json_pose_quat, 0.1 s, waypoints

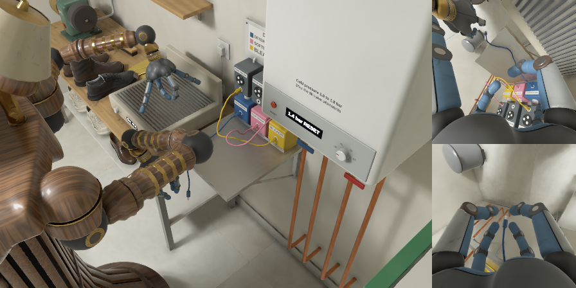R 425 149 784, 27 -50 -83, 66 72 -22, 40, tips 0 -30 179, 30 0 179, 0 30 179, -30 0 179. L 575 385 1061, 9 -49 -86, -16 85 -50, 29, tips 0 24 163, 144 0 160, 0 -24 163, -146 0 158. Base. Camera 144 -917 2115, 31 64 -70, 88 -47 -4
{"right": {"position": [0.425, 0.149, 0.784], "rotation": [0.220, 0.316, 0.901, -0.197], "gripper": 0.040, "thumb": [0.000, -0.030, 0.179], "index": [0.030, 0.000, 0.179], "middle": [0.000, 0.030, 0.179], "ring": [-0.030, 0.000, 0.179]}, "left": {"position": [0.575, 0.385, 1.061], "rotation": [0.024, -0.091, 0.961, -0.259], "gripper": 0.029, "thumb": [0.000, 0.024, 0.163], "index": [0.144, 0.000, 0.160], "middle": [0.000, -0.024, 0.163], "ring": [-0.146, 0.000, 0.158]}, "base": [0.000, 0.000, 0.000]}

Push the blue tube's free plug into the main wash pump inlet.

{"right": {"position": [0.457, 0.147, 0.774], "rotation": [0.206, 0.358, 0.895, -0.167], "middle": [-0.001, 0.030, 0.179], "ring": [-0.029, 0.000, 0.179]}, "left": {"position": [0.575, 0.386, 1.062], "index": [0.146, 0.000, 0.157], "ring": [-0.145, 0.000, 0.158]}}
